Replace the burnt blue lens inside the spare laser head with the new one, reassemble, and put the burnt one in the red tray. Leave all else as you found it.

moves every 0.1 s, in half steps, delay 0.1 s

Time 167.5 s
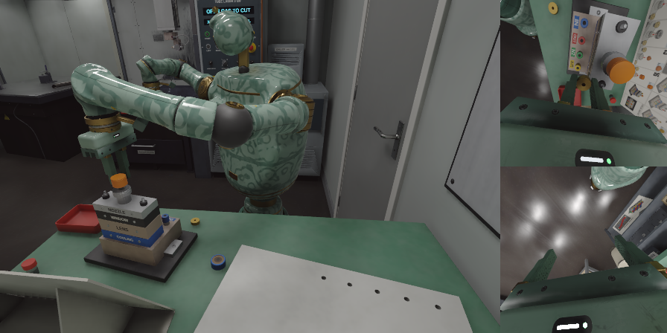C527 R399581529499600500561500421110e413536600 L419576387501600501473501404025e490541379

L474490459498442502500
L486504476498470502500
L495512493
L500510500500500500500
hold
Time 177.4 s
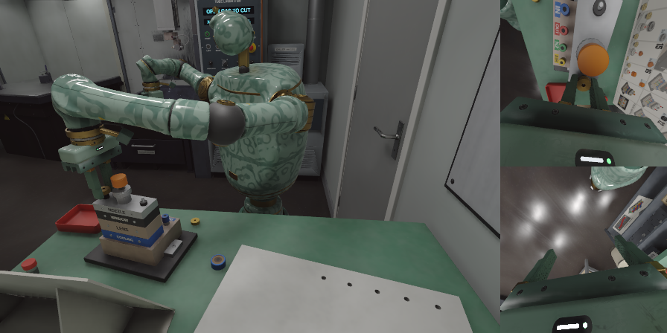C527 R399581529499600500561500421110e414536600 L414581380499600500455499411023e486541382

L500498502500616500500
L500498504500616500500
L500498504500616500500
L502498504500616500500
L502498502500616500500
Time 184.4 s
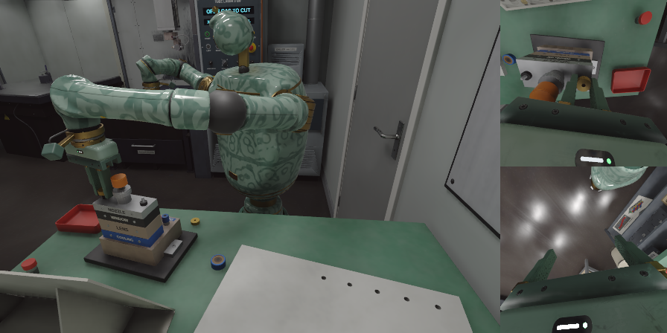C527 R399581529500600500561500421110e414536600 L414581379499600500416500554023e487535382

L502500504502616500500
L502500502502616500500
L502500502500616500500
L502500502500616500500
L502500502500616500500
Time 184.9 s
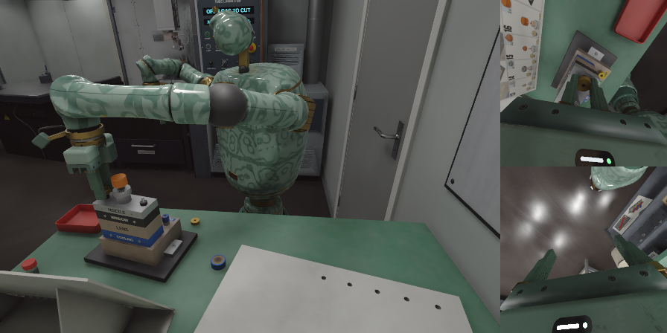C527 R399581529500600500561500421110e414536600 L414581380499600500511500599023e487532383

L502500502500616500500
L502500502500616500500
L502500502500616500500e498502500
L502500502500616500500
L502500500500616500500
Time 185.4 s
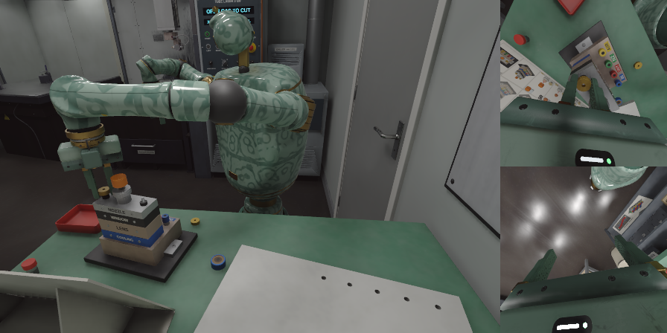C527 R399581529500600500561500421110e414536600 L414581380500600500594500533023e487531384

L502500500500608500500
L502500500500566500500
L502500500500522500500
hold
hold
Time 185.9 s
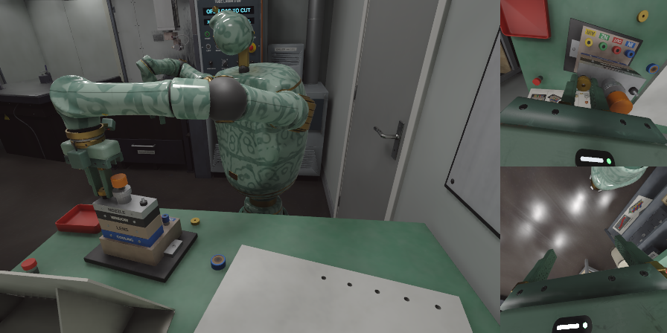C527 R399581529500600500561500421110e414536600 L414581380500600500596500471023e487530384

L500500500500500500510
L500500500500500500508
hold
hold
L502498502500492500500
L502498502500450500500
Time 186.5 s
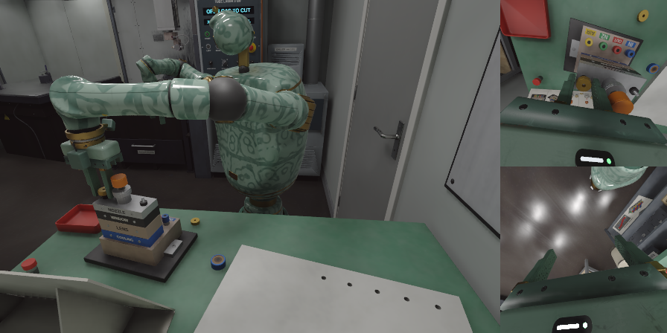C527 R399581529500600500561500421110e414536600 L414581379500600500596500471031e487530384

L502498500500408500500
L500500500500390500500
L500500500500386500500
L502498500500386500500
L502498500500386500500
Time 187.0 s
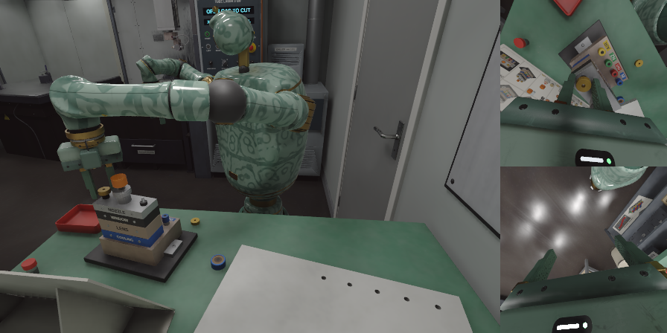C527 R399581529500600500561500421110e414536600 L414581380500600500587500549031e487531384

L502500502500384500500
L500500500500386500500
L500498500500386500500
L502498500500386500500
L502500500500386500500e501516494
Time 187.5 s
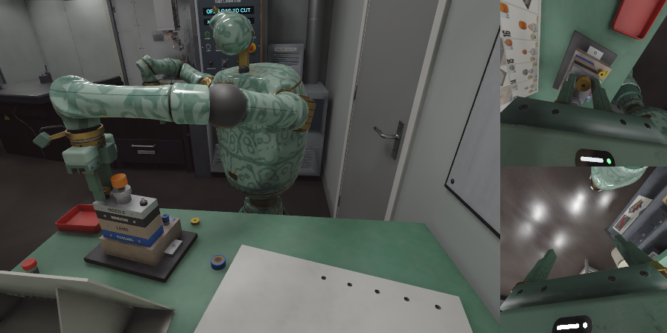C527 R399581529500600500561500421110e414536600 L414581380500600501495499600031e487532383

L500500502500386500500
L500500502500386500500
L502498500500384500500
L502498500500386498500
L500498500500386498500
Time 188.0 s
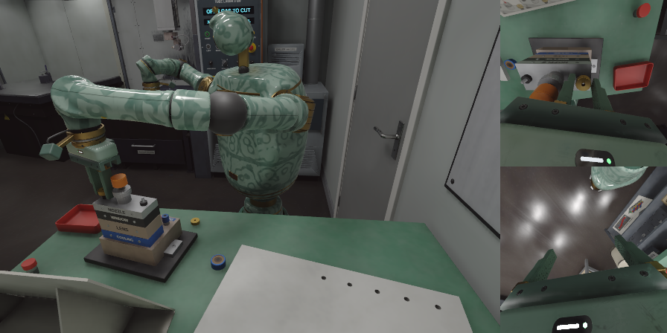C527 R399581529500600500561500421110e414536600 L414581380499600500409499541031e487536382

L500500500498386500500
L502500502498386500500
L502500502500386500500
L500498500500386500500
L500498500500386500500
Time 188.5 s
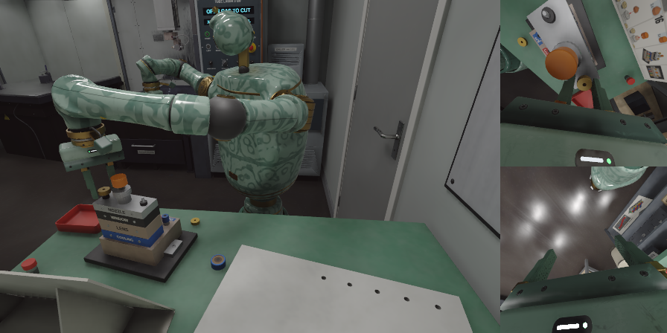C527 R399581529500600500561500421110e414536600 L414581380499600499422499437031e486538382

L502500500500386500500e494518499
L502500500500386500500
L502500500500392500500
L502498502500426500500
L500498502500464500469
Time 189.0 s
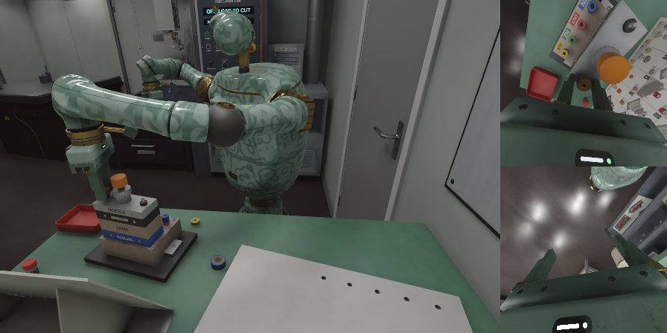C527 R399581529500600500561500421110e414536600 L414581380500600499519500402031e485543382

L500498500500488500500
hold
hold
L502500504500510500500
L502500502500550500500
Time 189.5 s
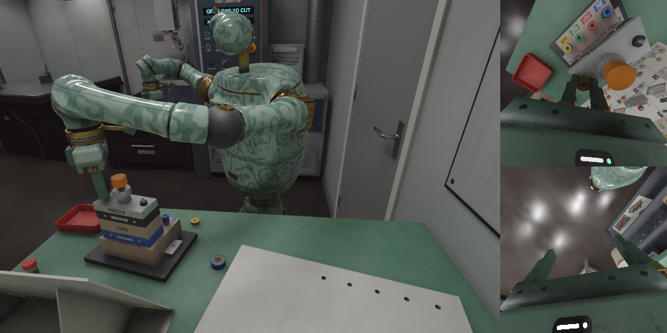C527 R399581529500600500561500421110e414536600 L414581380500600499535500406023e485543382

L502500502500594500500
L502500502500614500500
L502500504500618500500
L502500504500618500500
L502500504500618500500
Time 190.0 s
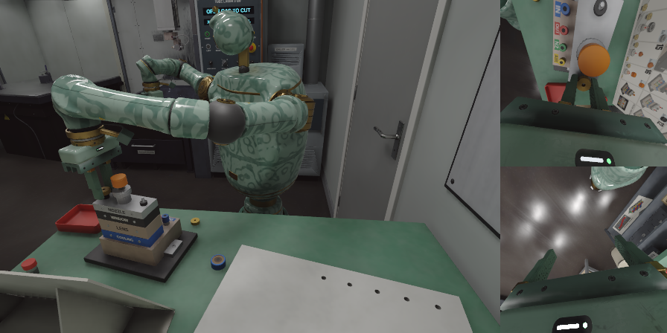C527 R399581529500600500561500421110e414536600 L414581380499600499456499410023e486540382

L502500504500620500500
L502500504500618500500
L502500504500618500500e500496500
L502500504500618500500
L502500502500618500500
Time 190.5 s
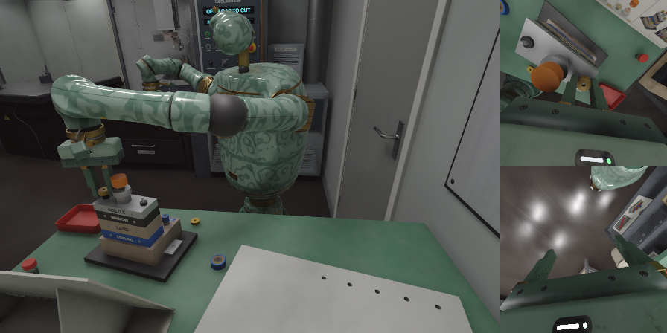C527 R398581529500600500561500421110e414536600 L414581379499600500400499500023e487537382

L502500502500618500500
L502500502500618500500
L502500502500618500500
L502500502500618500500
L502500502500618500500
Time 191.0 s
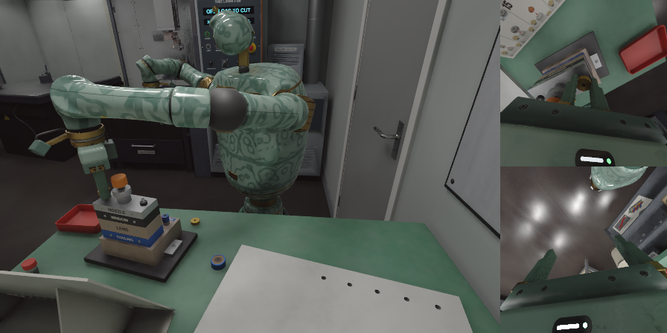C527 R399581529500600500561500421110e414536600 L414581380499600500456499590023e487534383

L502502502500618500500
L502502502500618500500
L502502502500618500500
L502502502500618500500
L502502502500616500500
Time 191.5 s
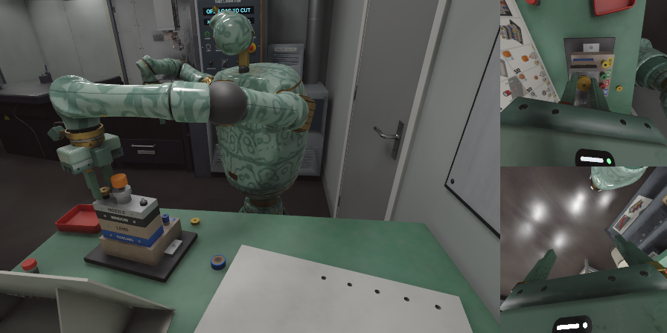C527 R399581529500600500561500421110e414536600 L414581380500600500562500578023e487531384

L502502502500618500500
L502502502500618500500
L502502502500608500500
L502502502500568500500
L502502502500524500500
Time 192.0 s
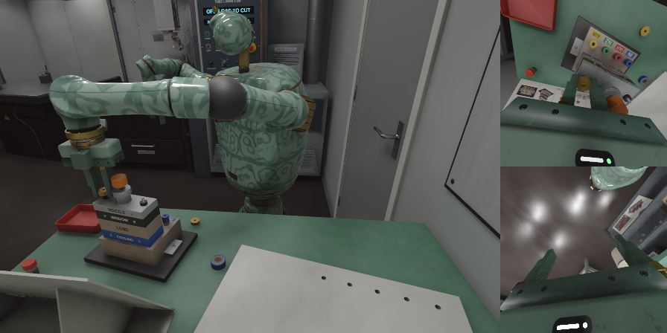C527 R399581529500600500561500421110e414536600 L414581380500600500598500482023e487529384

hold
hold
L502502502500502500510
L502502502500502500508
hold
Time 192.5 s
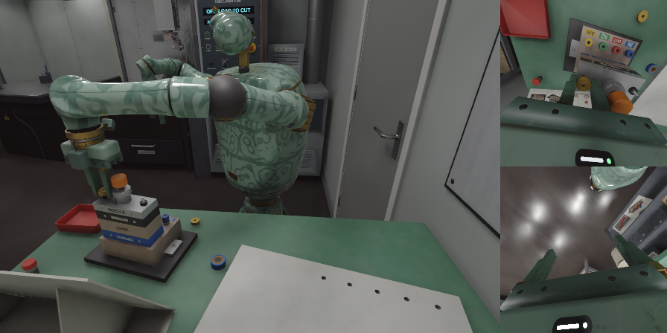C527 R399581529500600500561500421110e414536600 L414581380500600500596500471033e487529384

hold
L500498500500472500500
L500498500500426500500
L500498500500396500500
L502498500500388500500e503514494
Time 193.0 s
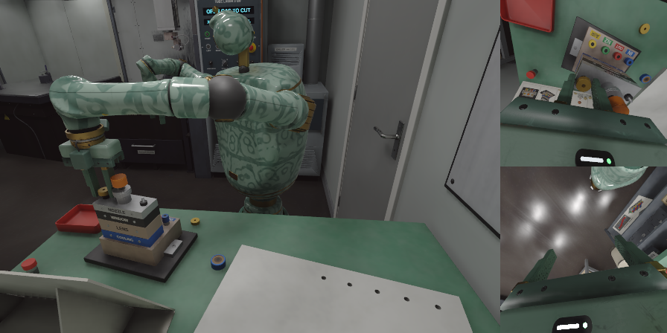C527 R399581529500600500561500421110e414536600 L414581380500600500600500497031e487529384

L502498500500386500500
L502500500500386500500
L500500500500384500500
L500498500500384500500
L502498502500386500500
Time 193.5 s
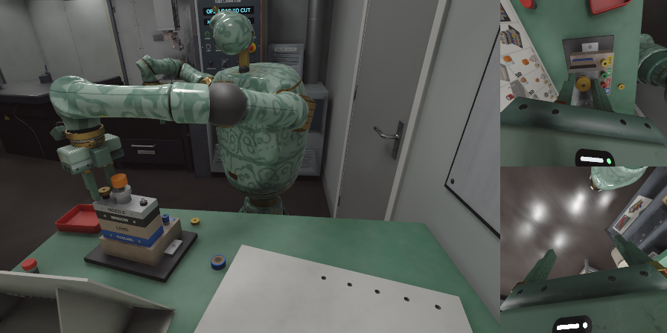C527 R399581529500600500561500421110e414536600 L414581380500600501548500588031e487532383

L502500500498386500500
L500500500498386500500
L500498502500386500500
L502498502500386500500
L502500500500386500500
